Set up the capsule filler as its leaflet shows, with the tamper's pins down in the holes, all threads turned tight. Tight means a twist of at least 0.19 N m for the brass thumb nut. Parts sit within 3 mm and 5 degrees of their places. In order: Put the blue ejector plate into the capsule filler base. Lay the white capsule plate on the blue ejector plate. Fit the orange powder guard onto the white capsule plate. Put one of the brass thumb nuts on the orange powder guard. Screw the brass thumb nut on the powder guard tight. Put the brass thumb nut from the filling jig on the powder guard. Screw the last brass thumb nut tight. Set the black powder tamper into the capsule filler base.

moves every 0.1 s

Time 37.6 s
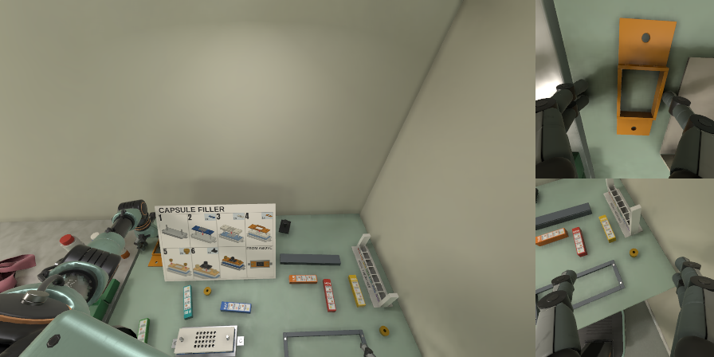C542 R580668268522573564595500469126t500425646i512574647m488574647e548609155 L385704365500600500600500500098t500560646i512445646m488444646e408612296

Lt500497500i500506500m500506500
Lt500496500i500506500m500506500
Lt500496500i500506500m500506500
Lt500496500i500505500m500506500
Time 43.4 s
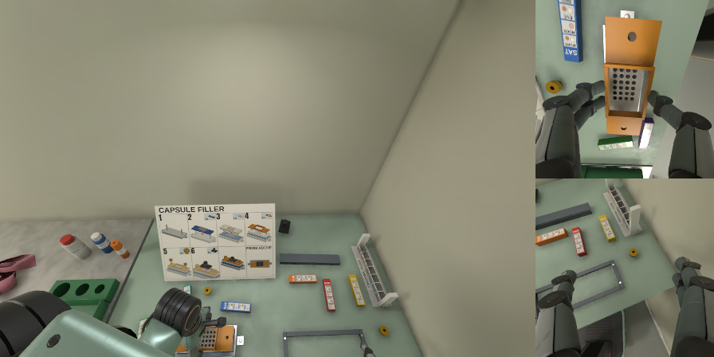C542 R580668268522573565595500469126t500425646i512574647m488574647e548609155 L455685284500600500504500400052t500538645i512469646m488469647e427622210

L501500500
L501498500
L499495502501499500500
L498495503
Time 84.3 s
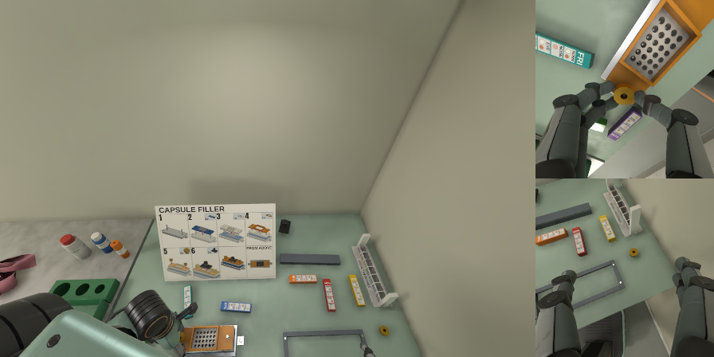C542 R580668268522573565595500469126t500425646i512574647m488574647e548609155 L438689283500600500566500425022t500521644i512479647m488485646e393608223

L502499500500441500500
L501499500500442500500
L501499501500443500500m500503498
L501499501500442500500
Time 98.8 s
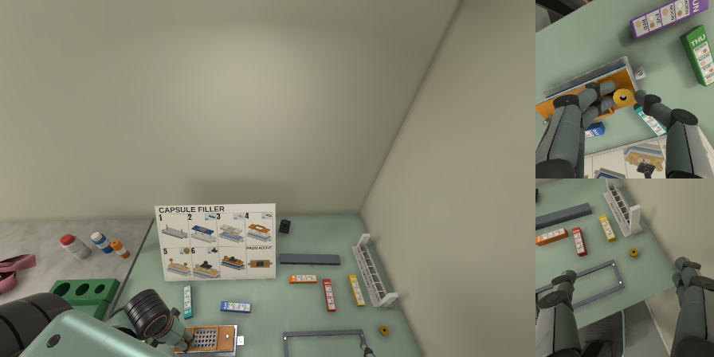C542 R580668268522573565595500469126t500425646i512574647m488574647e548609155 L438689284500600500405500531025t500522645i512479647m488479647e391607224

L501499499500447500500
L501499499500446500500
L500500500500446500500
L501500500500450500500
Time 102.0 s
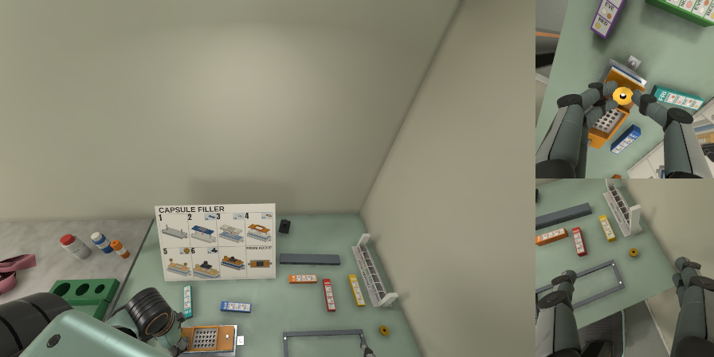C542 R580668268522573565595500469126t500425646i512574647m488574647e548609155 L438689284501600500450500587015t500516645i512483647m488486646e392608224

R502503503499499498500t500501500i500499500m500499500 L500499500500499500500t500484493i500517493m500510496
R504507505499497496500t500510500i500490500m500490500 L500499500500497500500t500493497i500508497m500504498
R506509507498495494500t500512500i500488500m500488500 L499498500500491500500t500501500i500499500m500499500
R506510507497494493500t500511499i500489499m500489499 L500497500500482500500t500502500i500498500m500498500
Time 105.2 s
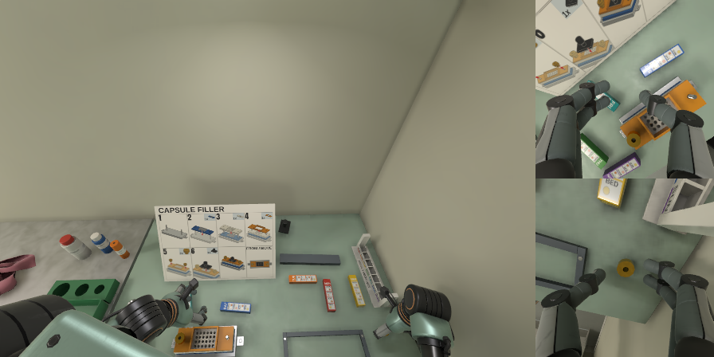C542 R594698291499600500592501538050t500466646i512532646m488533646e570637215 L449675303515589543579516441038t500528645i512472647m488473646e391603218

L515492508509487489500
L516491507509487489500
R500500500 L517491505509487488500
L517491503508489488500
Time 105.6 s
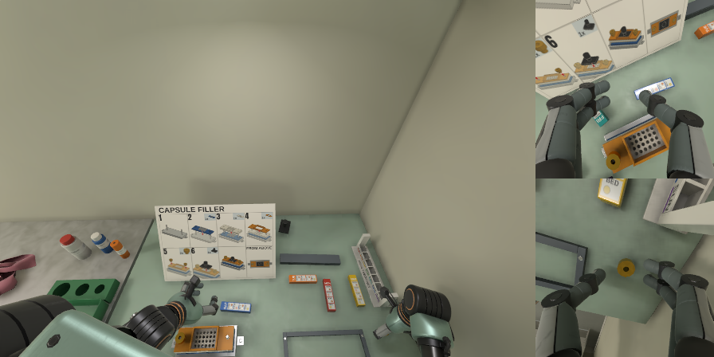C542 R594698291500600500592500538050t500466646i512532646m488533646e570637215 L456671307519580557591508459038t500528645i512472647m488473646e405608207

L517491501507491490500
L515491500505494492500
L510494500
L503497500501499498500
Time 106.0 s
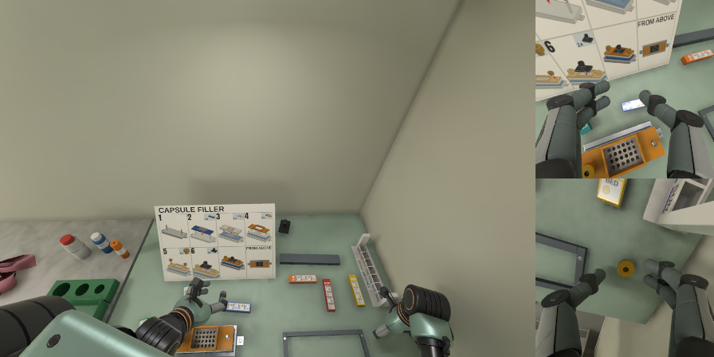C542 R594698291499600500592501538050t500466646i512532646m488533646e569637216 L462668307521573565595501468038t500528645i512472647m488473646e418609198

hold
hold
hold
R500499499
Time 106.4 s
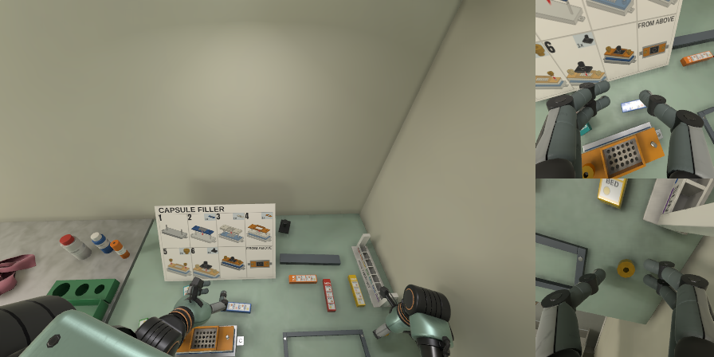C542 R594698291500600500592500538050t500466646i512532646m488533646e570637215 L462668307522573565595500468038t500528645i512472647m488473646e418609198

L501500498
hold
L500499498
L499499499
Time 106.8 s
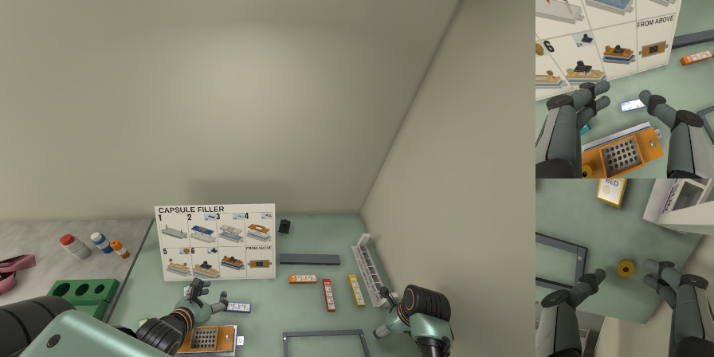C542 R594698291499600500592500538050t500466646i512532646m488533646e569637216 L462668307522573565595500468038t500528645i512472647m488473646e419608198

hold
hold
R500506499t500505500i500495500m500495500
R500512499500500499500
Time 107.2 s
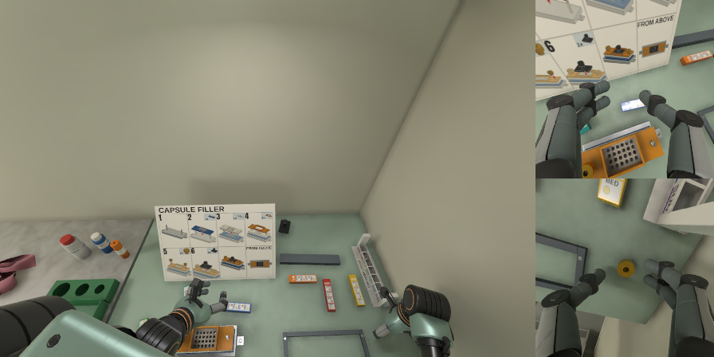C542 R594698291500600500592500538048t500466646i512532646m488532646e569637215 L462668307522573565595500468038t500528645i512472647m488473646e419608198

R500512499t500505500
R500508500t500505500i500495500m500495500
R499505500t500505500i500495500m500495500
Rt500505500m500495500
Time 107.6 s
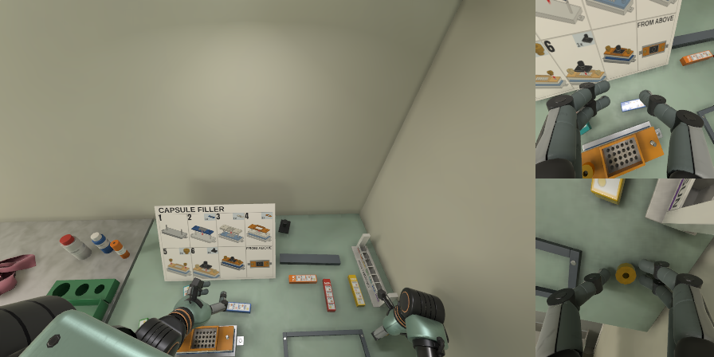C542 R594703291500600500592500538036t500473646i512525646m488526646e569637216 L462668307522573565595500468038t500528645i512472647m488473646e419608198

Rt500505500i500495500m500495500
R500499499t500505500i500495500m500495500
Rt500505500m500496500
Rt500505500i500495500m500495500
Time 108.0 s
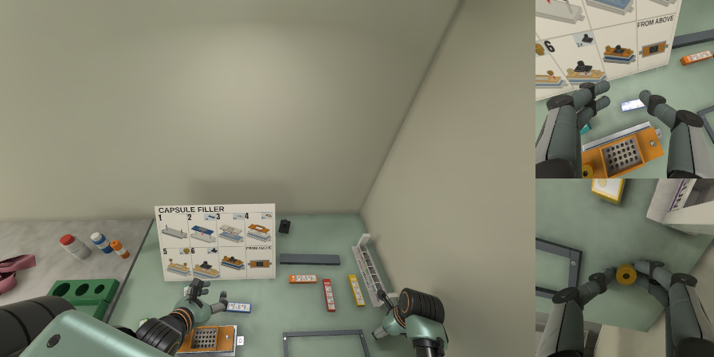C542 R594703291500600500592500538024t500479646i512520646m488520646e568637216 L462668307522573565595500468038t500528645i512472647m488473646e419608198

Rt500505500i500496500m500496500
Rt500503500i500499500m500496500
Rt500501500m500499500
Rt500507497i500495498m500496498
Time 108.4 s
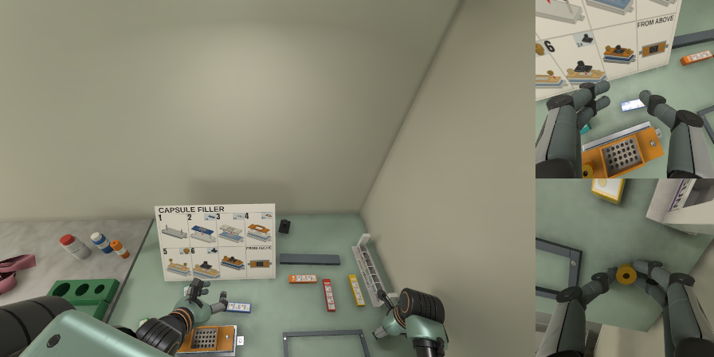C542 R594703291500600500592500538020t500481646i512519647m488518647e569637216 L462668307522573565595500468038t500528645i512472647m488473646e419608198

Rt500512495i500490497m500492497
hold
hold
hold
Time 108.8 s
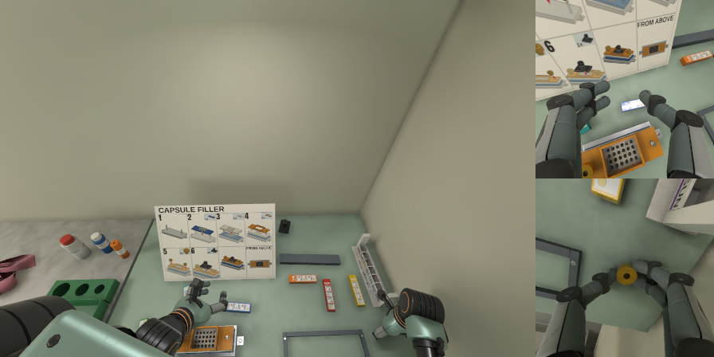C542 R594703291500600500592500538018t500483645i512518646m488517646e568637216 L462668307522573565595500468038t500528645i512472647m488473646e418608198

hold
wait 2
R500498500
R500490500
R500483499500499500500
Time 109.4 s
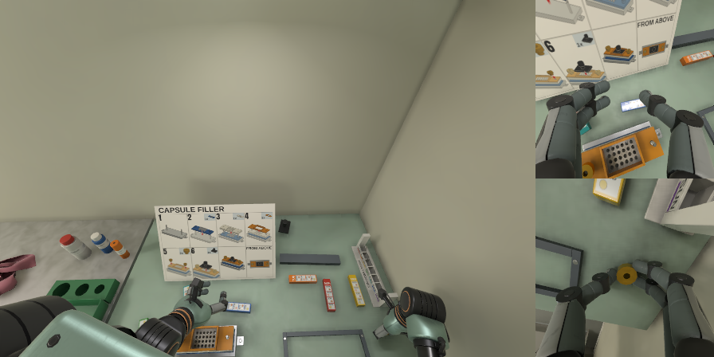C542 R594700291500600500592500538018t500483645i512518647m488517646e569637216 L462668307522573565595500468038t500528645i512472647m488473646e418608198

R499481498500496500500
R498483497500492500500
R497486496500487500500
R496488494500483500500t500512495i500489496m500491497
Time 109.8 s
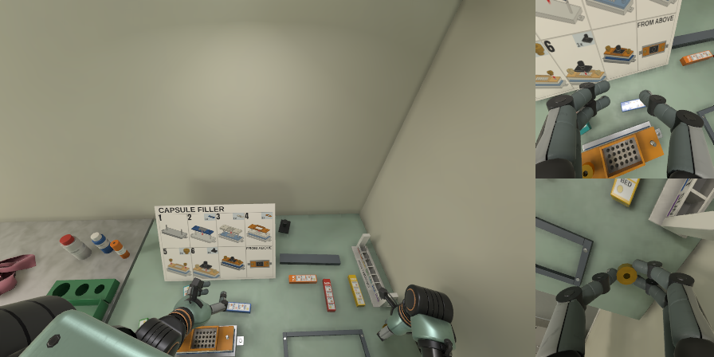C542 R593694290500600500586500551018t500483645i512518646m488517646e569637214 L462668307522573565595500468038t500528645i512472647m488473646e419608198

R496488494500481500500t500513495i500488496m500490497
R495488493500480500500t500514494m500489496
R495488493500480500500
R494489492500480500500
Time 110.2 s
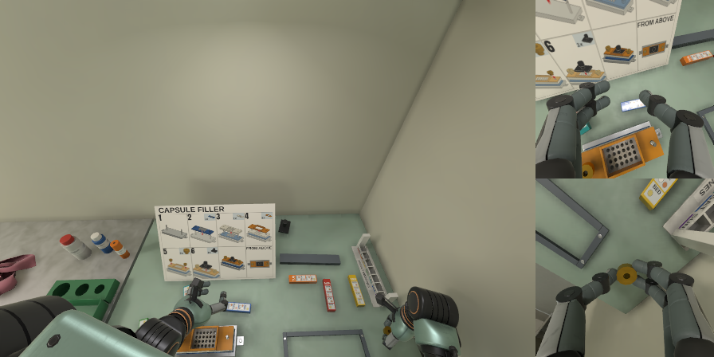C542 R591689287500600500568499573017t500483645i512518646m488516646e568637211 L462668307522573565595500468038t500528645i512472647m488473646e418608198

R494489493500481500500
R494490492500481500500
R494489492500480500500
R494490493500480500500
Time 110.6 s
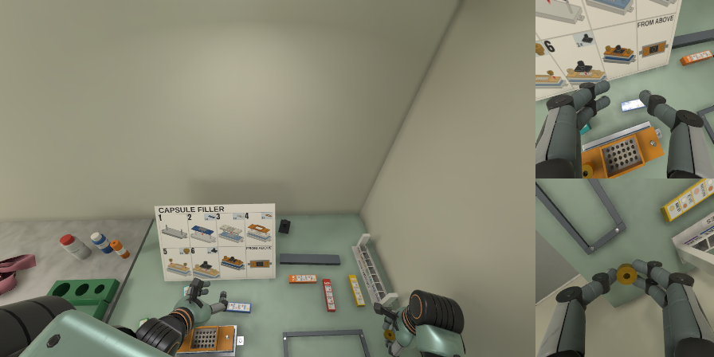C542 R589685284500600501546499589017t500483645i512518646m488516646e566637208 L462668307522573565595500468038t500528645i512472647m488473646e419608198

R493490494500481501500
R493489496500481501500
R494488499500481500500
R495488503500481500500
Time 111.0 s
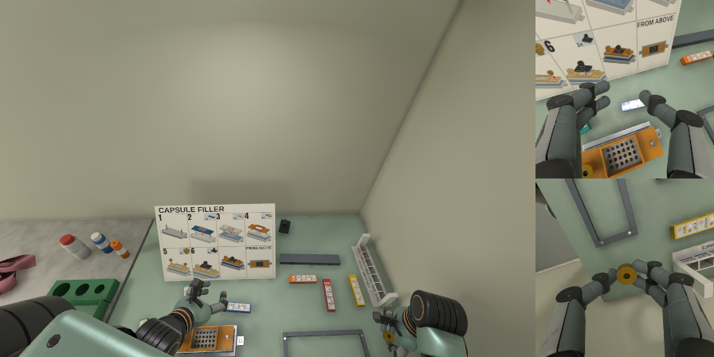C542 R586681283500600501519499598017t500483645i512518646m488516646e564637208 L462668307522573565595500468038t500528645i512472647m488473646e418608198

R496489508501480500500
R497492510501481500500
R498494512500481500500
R500495512500481500500
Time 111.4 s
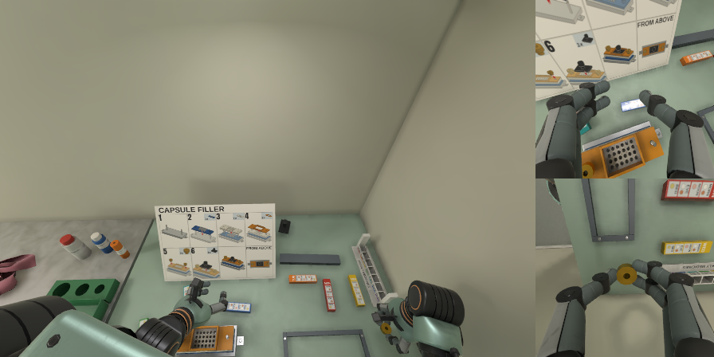C542 R585678287499600501492499600017t500483645i512518646m488516646e562637212 L462668307522573565595500468038t500528645i512472647m488473646e419608198

R501496513500480499500
R501497513501480499500
R500497513501481500500
R501497513501482500500
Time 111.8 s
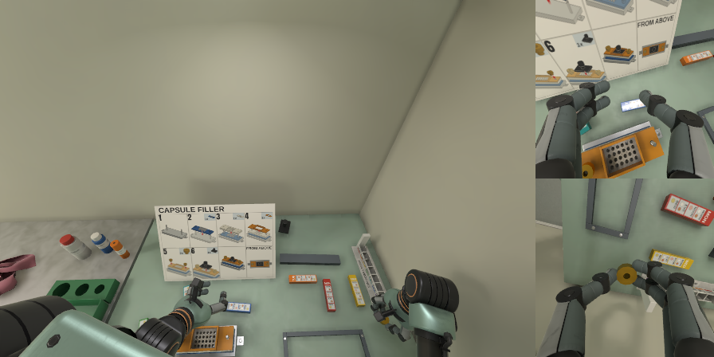C542 R586677293499600502465498594017t500483645i512518646m488516646e562637218 L462668307522573565595500468038t500528645i512472647m488473646e419608198

R501498513500485500500
R501498512500489500500
R501499507500494500500
hold
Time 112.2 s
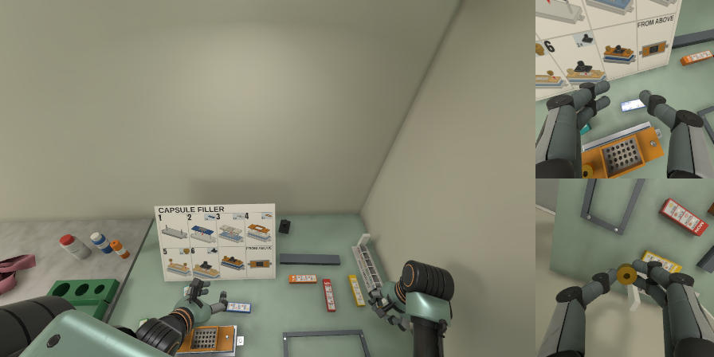C542 R586677297499600502452498588017t500483645i512518646m488516646e562637223 L462668307522573565595500468038t500528645i512472647m488473646e419608198

hold
hold
hold
Rt500513495i500487495
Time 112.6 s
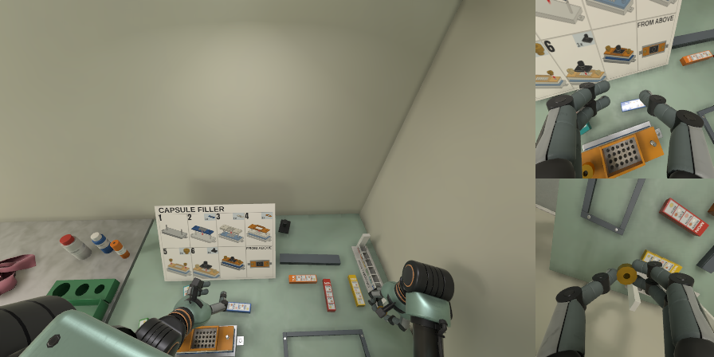C542 R586677297499600502452498588017t500483645i512518646m488516646e562637223 L462668307522573565595500468038t500528645i512472647m488473646e419608198

hold
hold
B500500502
B498500507
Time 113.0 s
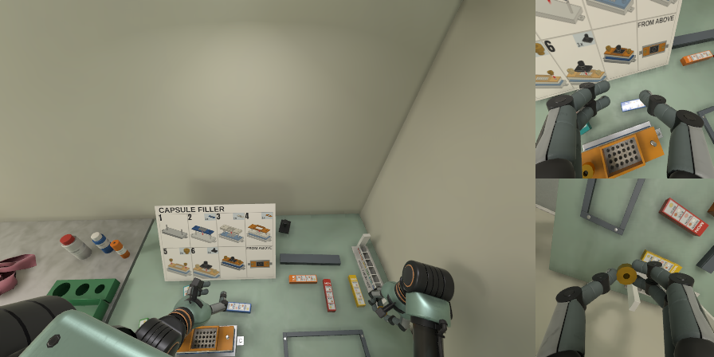C542 R586677297499600502452498588017t500483645i512518646m488516646e562637222 L462668307522573565595500468038t500528645i512472647m488473646e418608198

R500499499 B495499516
B493499525
B491498533
B488498541
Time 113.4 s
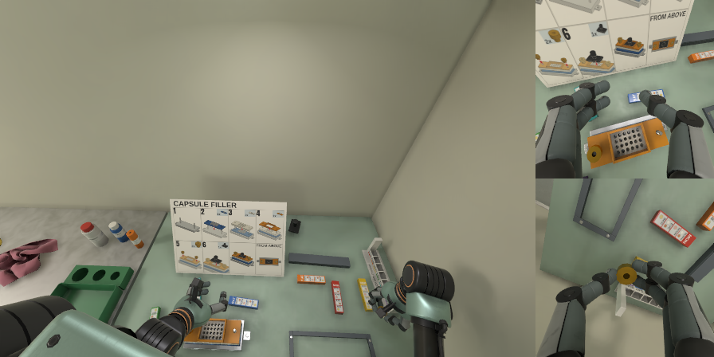C542 R586677297499600502452498588017t500483645i512518646m488516646e563637222 L462668307522573565595500468038t500528645i512472647m488473646e418608199

B486497549
B484497557
B483497562
B481497568
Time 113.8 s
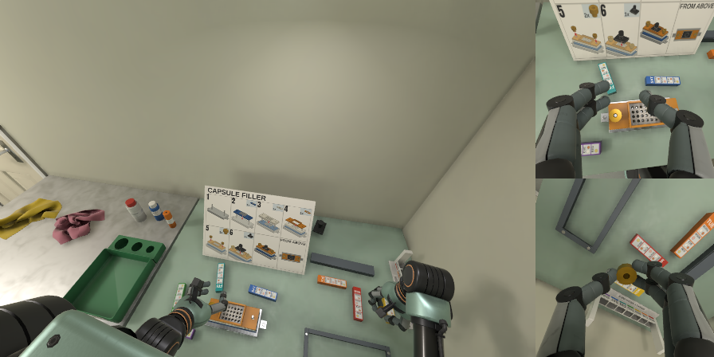C542 R586677297499600502452498588017t500483645i512518646m488516646e563637222 L462668307522573565595500468038t500528645i512472647m488473646e418608200

B479496573
B478495578
B477495580
B476495586
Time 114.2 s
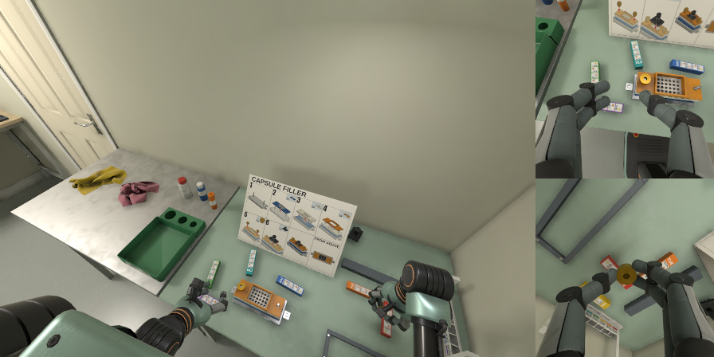C542 R586677297499600502452498588017t500483645i512518646m488516646e563637222 L462668307522573565595500468038t500528645i512472647m488473646e418608202

B476495588
R500499498 B477494586
B476494588
B476495586
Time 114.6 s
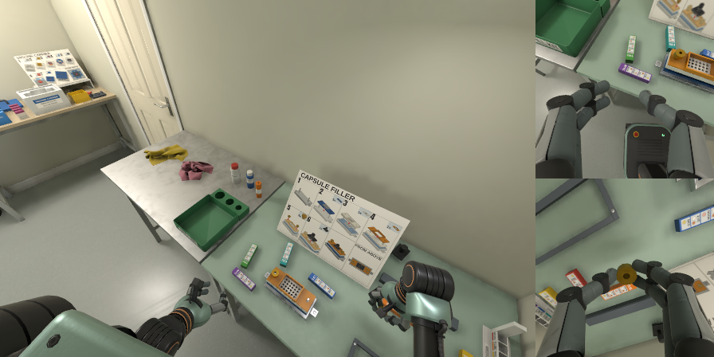C542 R586677297499600502452498588017t500483645i512518646m488516646e563637222 L462668307522573565595500468038t500528645i512472647m488473646e418608201

B476495585
B477495582
B478495580
B480496573
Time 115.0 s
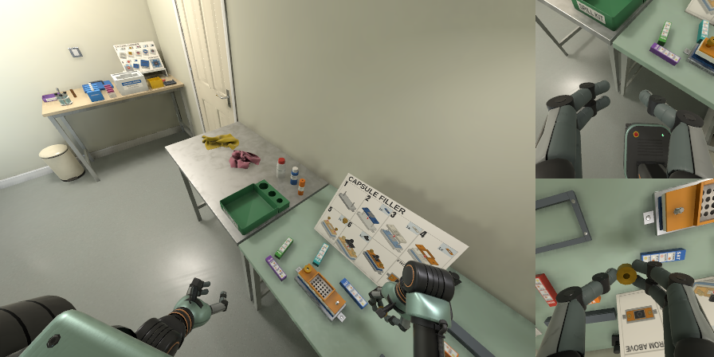C542 R586676297499600502452498588017t500483645i512518646m488516646e563637222 L462668307522573565595500468038t500528645i512472647m488473646e419608201

B481496568
B482497564
B484497558
B486498551
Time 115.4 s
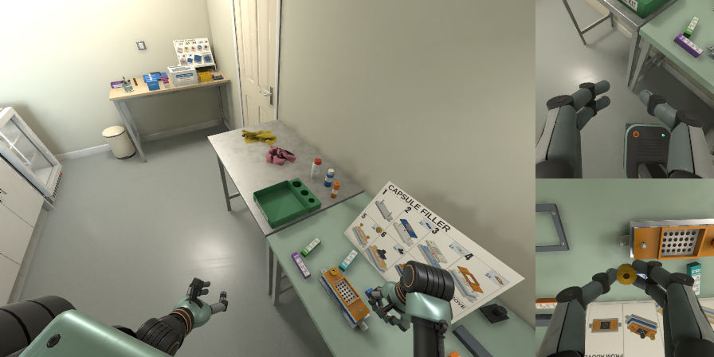C542 R586677297499600502452498588017t500483645i512518646m488516646e563637222 L462668307522573565595500468038t500528645i512472647m488473646e418608200

B488498542
B490498533
B493499525
B495499517
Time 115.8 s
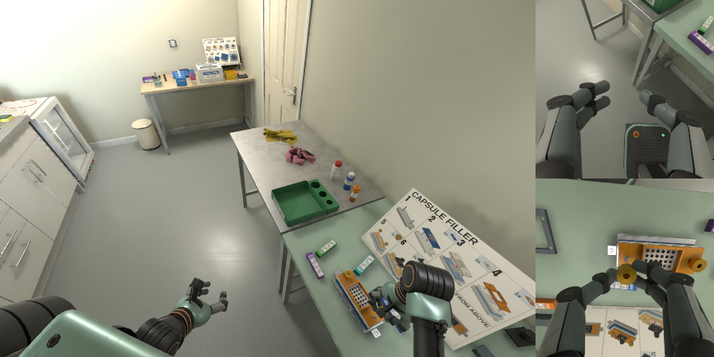C542 R586677297499600502452498588017t500483645i512518646m488516646e563637223 L462668307522573565595500468038t500528645i512472647m488473646e419608199

B498500509
hold
hold
hold
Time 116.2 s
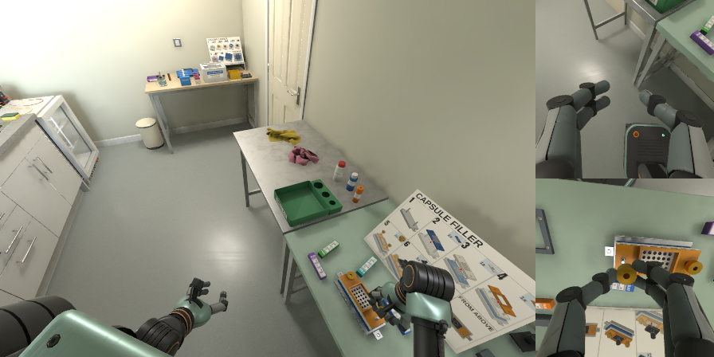C542 R586677297499600502452498588017t500483645i512518646m488516646e562637222 L462668307522573565595500468038t500528645i512472647m488473646e419608198

hold
hold
R502506498
R504513498500501500500
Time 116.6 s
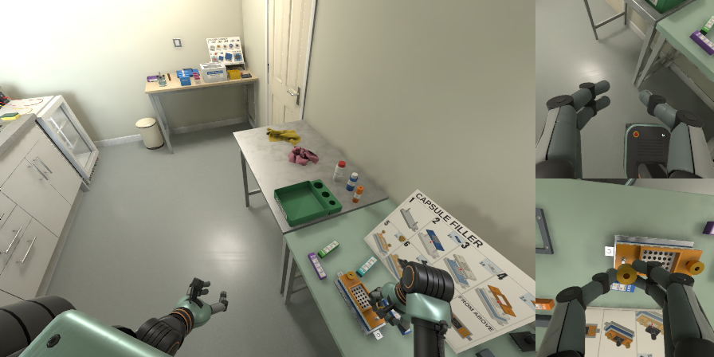C542 R587678296499600502452498588017t500483645i512518646m488516646e563637222 L462668307522573565595500468038t500528645i512472647m488473646e419608198

R504518498
R502517499500497500500
R501510500500479500500
R501503500501459500500
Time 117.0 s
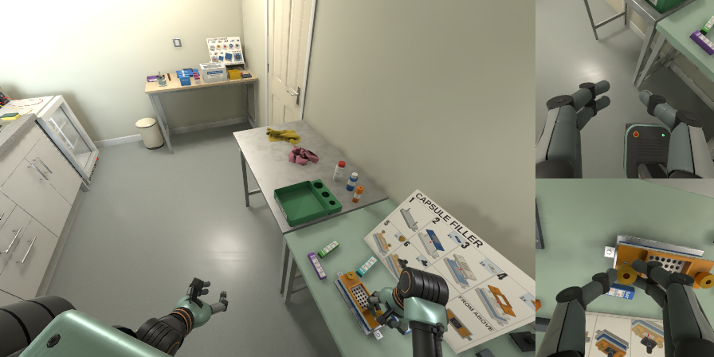C542 R587684296498600501437498577017t500483645i512518646m488516646e564637221 L462668307522573565595500468038t500528645i512472647m488473646e418608198

R501499501501447500500
R500499500500446499500
R500499501500446499500
R500499501500447500500
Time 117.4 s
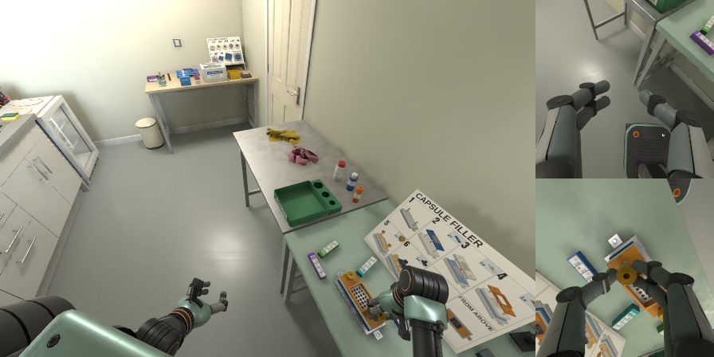C542 R588684297498600500401498512017t500483645i512518646m488516646e564637222 L462668307522573565595500468038t500528645i512472647m488473646e419608198

R500499501500446500500
R500499500500446500500
R499499500500447500500
R499499500500448500500
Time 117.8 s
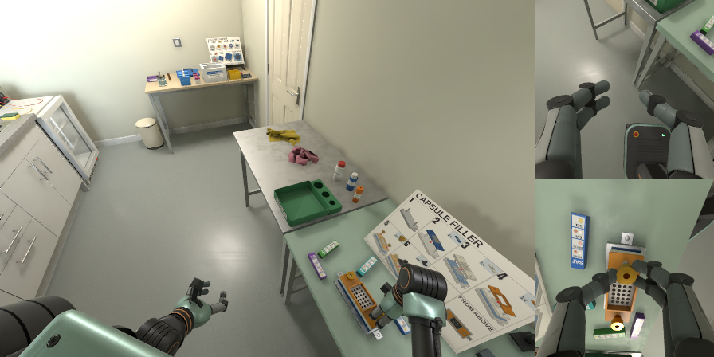C542 R588684297498600499420498440017t500483645i512518646m488516646e564637223 L462668307522573565595500468038t500528645i512472647m488473646e418608198

R499499500500459500500
R500499500500473500500
R500499500500486500500
hold
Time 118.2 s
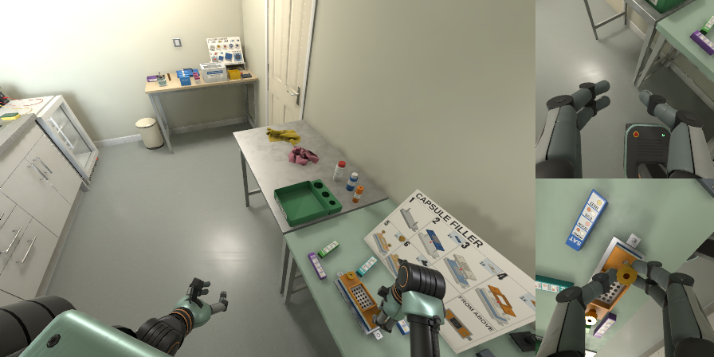C542 R588684297499600498445498416017t500483645i512518646m488516646e564637224 L462668307522573565595500468038t500528645i512472647m488473646e419608198

hold
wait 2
R499500499
R499502499501500499500
R500503499
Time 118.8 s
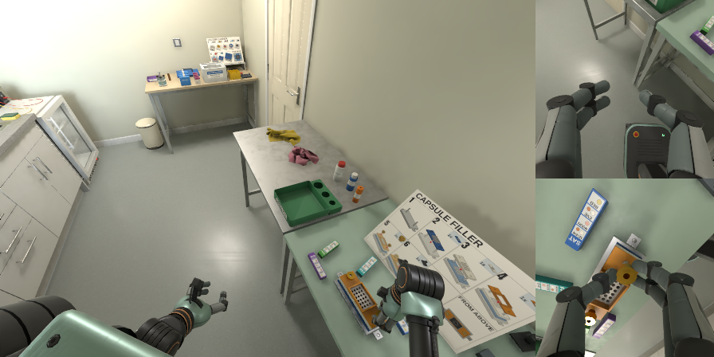C542 R587685297499600499445499417017t500483645i512518646m488516646e563637223 L462668307522573565595500468038t500528645i512472647m488473646e419608198

R500504499
R500504499
R500505499
R500505499
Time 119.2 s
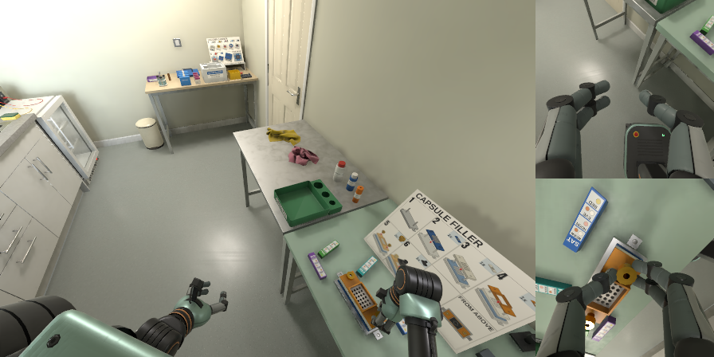C542 R588687297499600499445499417017t500483645i512517646m488516646e563637223 L462668307522573565595500468038t500528645i512472647m488473646e419608198

R500505499
R500504499
R500503499
hold
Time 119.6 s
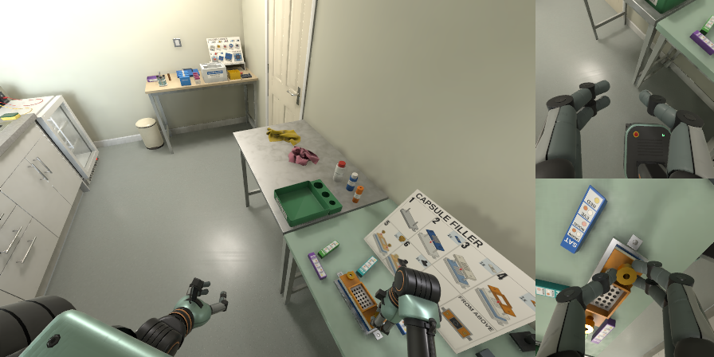C542 R588688297499600499445499417017t500483645i512517646m488516646e563637223 L462668307522573565595500468038t500528645i512472647m488473646e419608198

hold
R500501500
hold
R500501500500504500500t500516493i500485494m500488495
R500501499501512500500t500517493m500487495
R500501499501526499500
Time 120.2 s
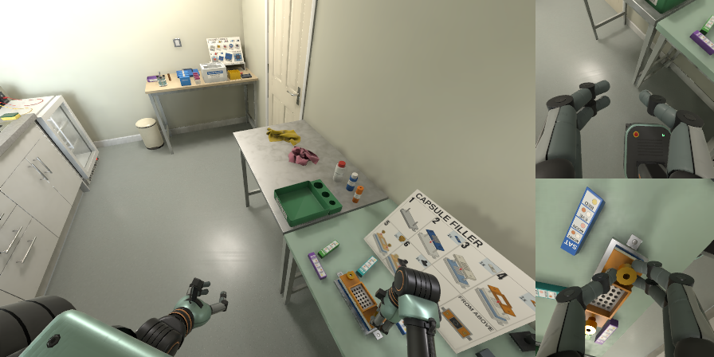C542 R588688297499600499439499421016t500483645i512517646m488516645e563637223 L462668307522573565595500468038t500528645i512472647m488473646e419608198

R500501499501542499500i500485494
R500501499500553500500
R500501499500558501500
R500501499500558500500
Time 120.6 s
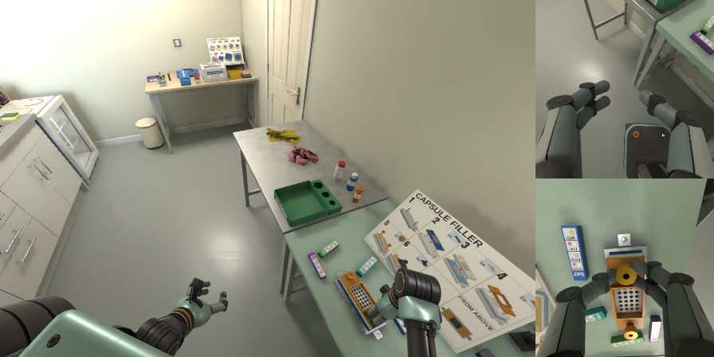C542 R588689297500600500403500476016t500483645i512517646m488516645e563637222 L462668307522573565595500468038t500528645i512472647m488473646e419608198

R500501498500558500500
R499501498500559500500
R499501498500559500500
R499501498500559500500
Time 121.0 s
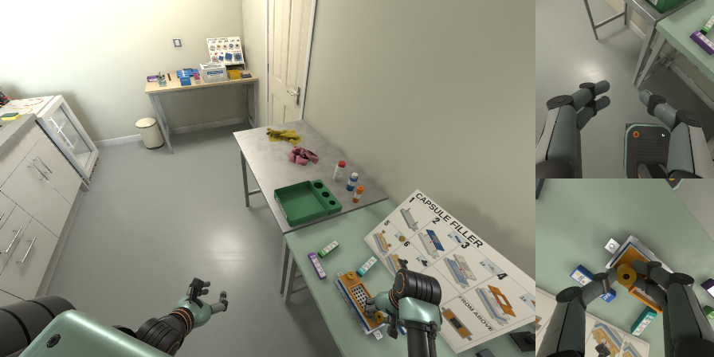C542 R588689296500600500415500553016t500483645i512517646m488516645e563637222 L462668307522573565595500468038t500528645i512472647m488473646e419608198

R499501499500559500500
R499501499500559500500
R498501499500558500500
R498501499500557500500
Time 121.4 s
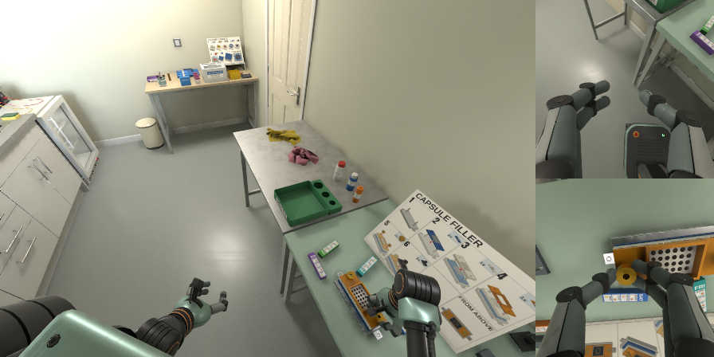C542 R587689296501600500481500598016t500483645i512517646m488516645e562637222 L462668307522573565595500468038t500528645i512472647m488473646e419608198

R498501499500559501500
R498501500501558501500
R498501500500559500500
R498501500500558500500
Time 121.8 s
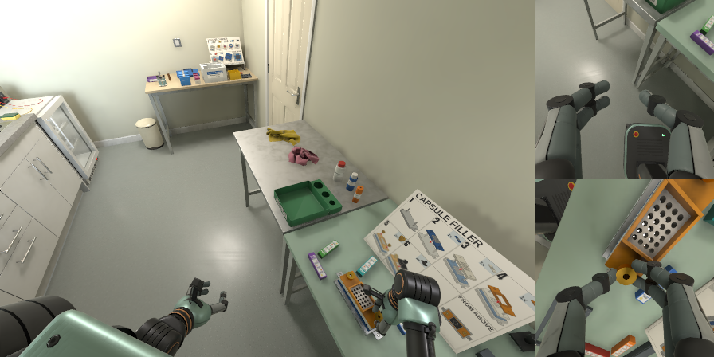C542 R587689296500600500558500581016t500483645i512517646m488516645e562637221 L462668307522573565595500468038t500528645i512472647m488473646e419608198

R498501500500559500500
R499501500500558500500
R499501501500559501500
R499501501500558501500
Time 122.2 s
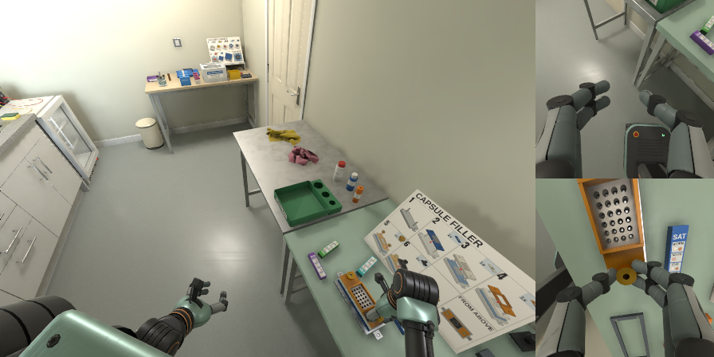C542 R587689297500600500599500512016t500483645i512517646m488516645e562637222 L462668307522573565595500468038t500528645i512472647m488473646e419608198

R499501501500558500500
R499501501500558500500
R500501501500558500500
R500501501500558500500
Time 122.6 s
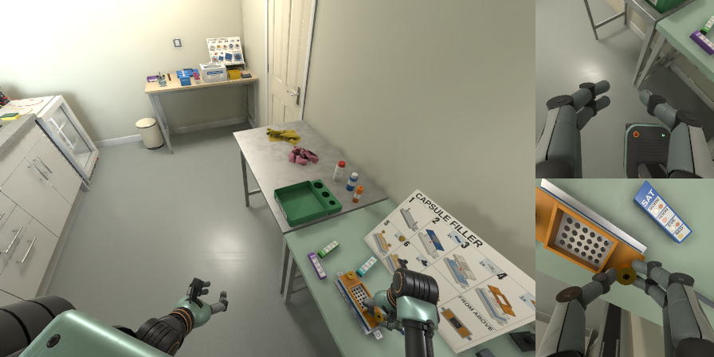C542 R587689297500600500577500436016t500483645i512517646m488516645e562637222 L462668307522573565595500468038t500528645i512472647m488473646e419608198

R500501500500558500500
R500501500500559500500
R500501500500558501500
R500501500500546500500
